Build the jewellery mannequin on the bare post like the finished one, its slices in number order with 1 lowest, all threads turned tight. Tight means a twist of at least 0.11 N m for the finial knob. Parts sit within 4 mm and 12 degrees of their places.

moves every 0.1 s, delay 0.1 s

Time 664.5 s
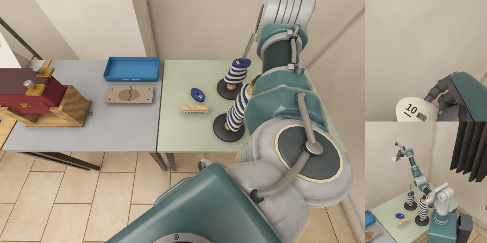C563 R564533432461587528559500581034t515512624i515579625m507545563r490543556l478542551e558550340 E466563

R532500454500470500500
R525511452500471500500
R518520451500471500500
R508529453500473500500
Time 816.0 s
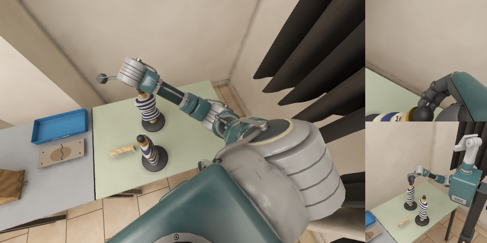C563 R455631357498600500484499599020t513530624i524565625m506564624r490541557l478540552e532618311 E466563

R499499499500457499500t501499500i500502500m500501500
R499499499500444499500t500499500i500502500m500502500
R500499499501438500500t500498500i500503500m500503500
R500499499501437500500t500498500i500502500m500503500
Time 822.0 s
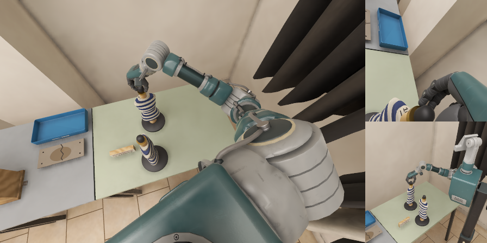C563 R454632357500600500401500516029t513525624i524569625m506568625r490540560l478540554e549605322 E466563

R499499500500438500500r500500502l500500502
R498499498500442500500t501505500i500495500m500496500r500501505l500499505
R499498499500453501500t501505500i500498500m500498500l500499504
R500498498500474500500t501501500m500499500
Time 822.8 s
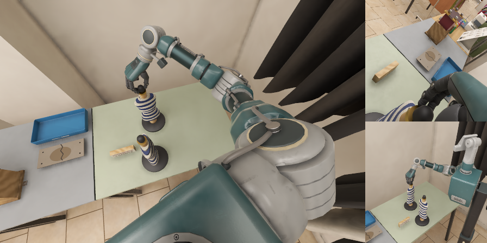C563 R455631357500600500410500457022t514529624i524566625m506565625r490540565l479539559e540598328 E466563

R499499498500559501500t502508498i499494498r500500497l501501497e519527475
R499499498500560501500t503510498i499492499m500495499r500500497l501500497e505532471
R499500497500562501500t503512497i499491498
R499500497500563500500t503514496i499491498m499494498r500500497l500500498
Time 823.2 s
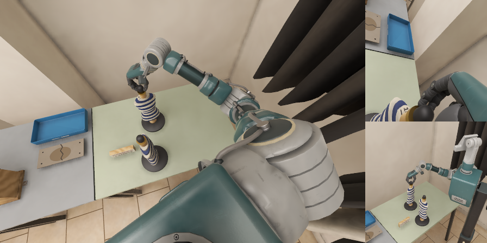C563 R454631357499600500412500547020t514530624i524566625m507564625r491540561l480539555e547611317 E466563

R498500498500564500500r499500497l500500498
R498499498500561500500t503512497i498492498m500495499
R499499498500550500500t504511497i498493498m500497499r500501498l500501498
R499499498500531500500t502507498i499495499m500498499l500501499
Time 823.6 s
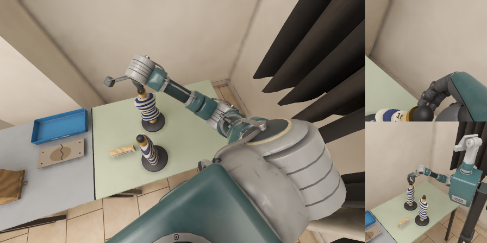C563 R454631357498600500468499595019t513530624i524565625m506564625r490540558l479539553e537617312 E466563

R499499498501503499500t501502500i500499500m500499500r500500501l500500501
R499499499501477499500t500499500i501501500m500501500
R500500499500455499500i500501500
R499500499500443499500t500499500i500502500m500502500
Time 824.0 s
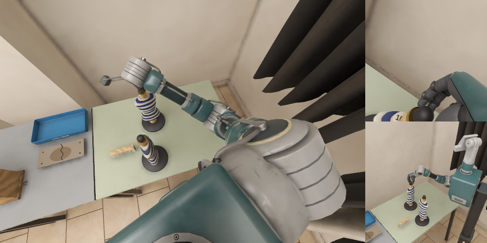C563 R454631357499600500463499593022t513528624i524566626m506564625r490540559l479540553e534618310 E466563

R499499499501438499500t500498500i500503500m500503500
R499499499501437500500
R500499500501438500500t500498500
R500499500500439500500m500501500r500500502l500500502e494477522
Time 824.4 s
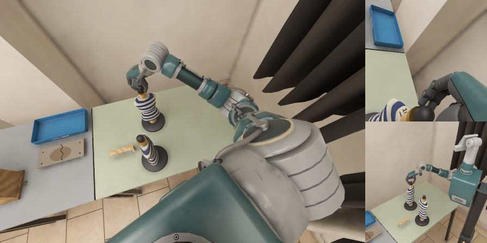C563 R454632357500600501406500533027t513526624i524569626m506567625r490540559l479540553e548610318 E466563

R499498500500438500500t501498500m500502500r500499503l500500503
R498499499500439500500t502503501i499496500m501498501r500500507l500500506
R499498498500449501500t502503500i499498500m500499501r500500505
R500499498500463500500t502510498i499495499m500496499r500501501l501500501
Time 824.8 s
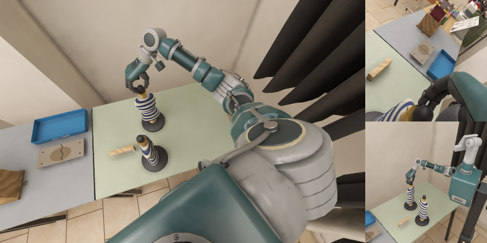C563 R454632357500600501413500451027t515526625i524568626m506568625r490540564l478539558e541601327 E466563

R501499498500481500500t500501500i500499500m500499500r500500501l501500501
Rt500506499i500496499m500497499r500501500l501500500
R500499498501499500500t500512497i499493498m500495498r500501498l500500498
Rt500514496i499493498m500494498r500500497
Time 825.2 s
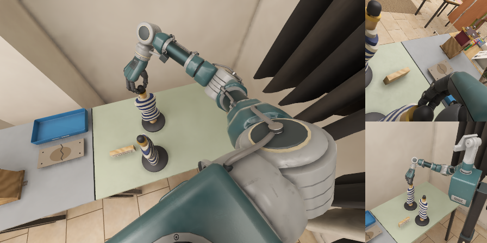C563 R454631357499600500427500432022t516529624i524566625m506566625r490540565l479539559e534597330 E466563

Rt500511497r500500497
R499499499500503500500r500500497l501500498
R500499498500513500500t500509498r500500497l501501498
R500499498500526500500i499495499m500496499l501501498
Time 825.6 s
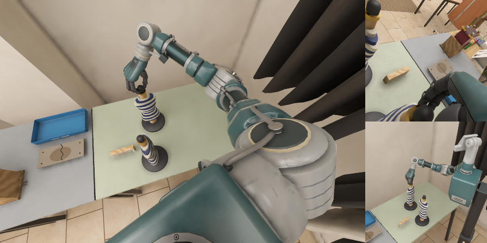C563 R454632357500600501425500434020t516530624i524565625m506565625r490541561l479540556e534597330 E466563

R500499498500541500500t500510497m500495498r500500497l500500498
R500499499499549501500t501508498i500496499m500496499l500500498
R500499498499545501500t501507498i500497499m500497499r500501497l500500498
R499499498500535501500l500501498
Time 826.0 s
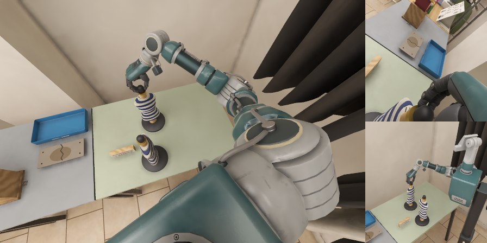C563 R454632357500600500401500484021t515530624i524565625m506565625r491540558l479540553e545602325 E466563

R499499499500527500500t501506499r499501499
R499499499500522500500t501506499i499498500r499501500
R499499498500520500500
R500499498500520501500
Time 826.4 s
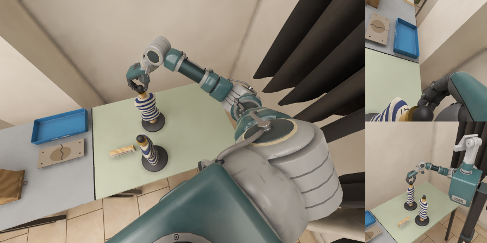C563 R454631357500600500402500522021t515528624i524565625m506565625r490542557l479541552e549605322 E466563

R500499498500520500500t501508498r500501500
R499499498500519500500t501505498m500498499l500500501
R499500498500519500500t501505499r500500501
R499499498500520500500t501504499i500499499m500499499r500499502l500500502
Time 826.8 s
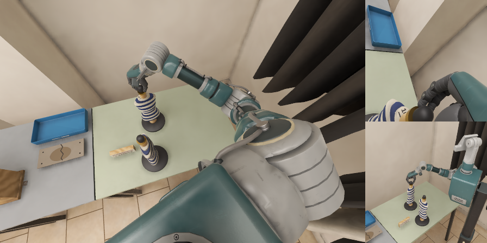C563 R454631357499600500412499548022t515528624i524565625m506565625r490542557l478541552e549608319 E466563

R500499498500520500500t502507498i500498499m500498499
R499500498500520500500t502509498i499497499m500497499r500500499l501500500
R499499498500520500500t502510498m500496499r500501498
R499499498500519500500t503513497i499495499m499495498l500500498
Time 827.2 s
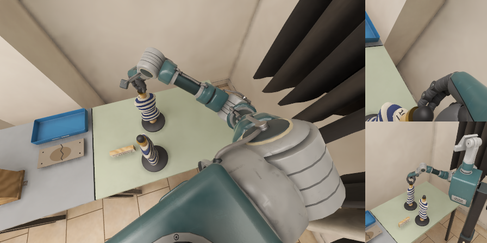C563 R454632357499600500429499570021t515529624i524565625m506565625r490542558l479541553e546612316 E466563

R499499498500519500500t503515496i499494499m499494498r500501498l500501498
R499499498500519500500t503514496
R499500498500520499500t502512497i499495499m500495499
R499500498500520499500t502511497i499496499m500496499
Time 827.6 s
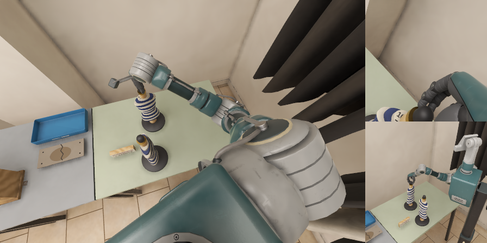C563 R454631357499600501451499587020t515529624i524564625m506564625r490543556l478542551e541615314 E466563

R499500498500520500500t502509498i500497499m500497499
R499500498500519500500t502508498
R499500498499519500500t502507498i500498499m500498499
R499499498499515499500t501504499i499499500m500499499
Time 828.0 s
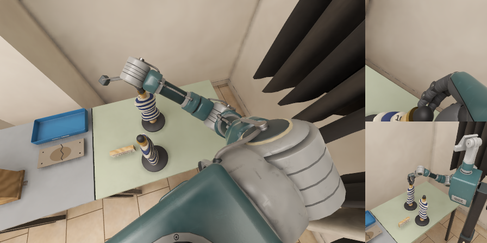C563 R454631357499600501477499597021t515529624i524565625m506564625r490543556l478542551e534617312 E466563

R499500499500498499500t500501500i500499500m500499500
R499500499500477499500t500499500i500501500m500500501
R501500499500456499500t500499500m500501500
R501500499500443499500t500498500i500503500m500502500
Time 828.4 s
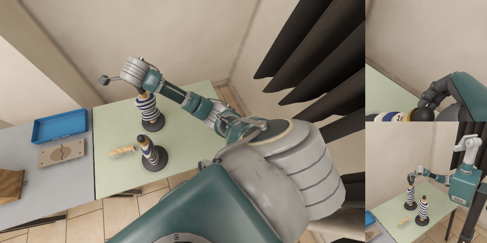C563 R454631357500600500466500594023t515527624i524565625m506565626r490543556l478542551e534617312 E466563

R501500500501437500500t500498500i500503500m500503499
R500499500500437501500t500497500i500503500m500503500
R500498500500438501500r500499501l500499501
R499498499500439501500m500502500r500499504l500500503
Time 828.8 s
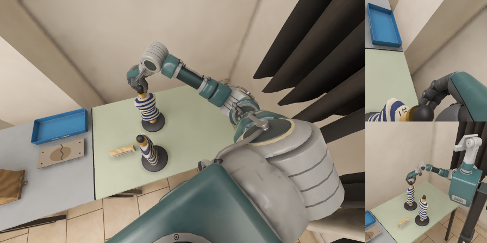C563 R454632357501600500406501535029t515525624i524569625m506568625r490543556l478542551e548609319 E466563

R499499499501439500500l500498505
R499499499500440500500t500503500i500498500m501499500r500498509l501498508
R499498498500449501500t500505500i500495500m501496500l501498506
R499498498500462501500t500505500r500499505
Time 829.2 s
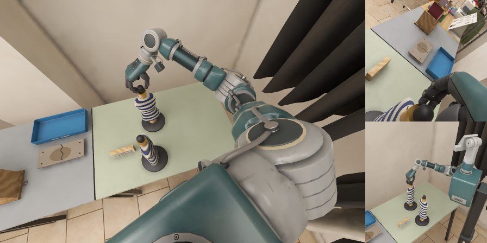C563 R454632357500600501411501454028t515525624i524568625m506569625r490540563l479539558e543599328 E466563

R501499498500484500500t500501500i499500500m500501500
R501499498500505500500t500506498i499498499m500499499r500501499l500500499
R501499498500517500500t501513496i499494498m499495498r500500497l500500497
R501499498500520500500t502520493i499490497m499491497l501500497
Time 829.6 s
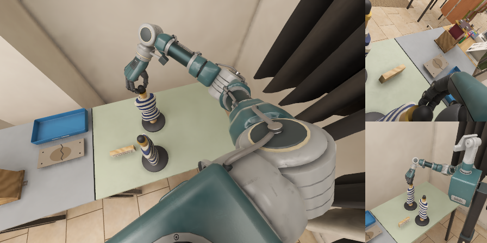C563 R455632357499600501419500441023t514529624i523566625m506567624r490540566l479539559e538597330 E466563

R500499498500520500500t504521493i499488497m500491497r500500497
R499499498500520500500r500500497l501501497
R499498498500520500500t504519494m500493498r500500497
R500498498500520501500t504517495i498490497m499494498r500500497
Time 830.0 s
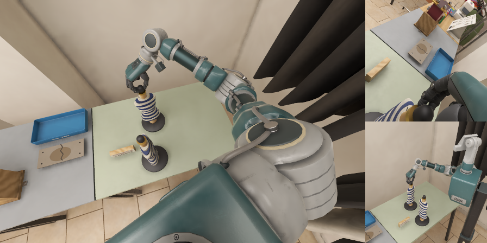C563 R454632357500600500405500469018t513531623i524565625m507564624r490540561l479540555e544600327 E466563

R500498498500520501500t504514496i498492498m499496499r500500497l500500498
R499499498500520500500t504508498i499496499m500499500l500500498
R499499498500519500500t503506499m501500500r500501497l500500498
R499499498500519500500t503505499l500501498
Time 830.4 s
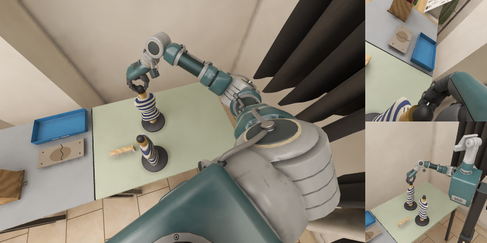C563 R454632357499600500400499494020t514530624i524566625m506564624r491540559l479540553e548602325 E466563

R499499498500520500500i499496499
R499499498500520500500r499501499
R499499497500520500500t504507498r499502499l500501500
R499499497500520500500
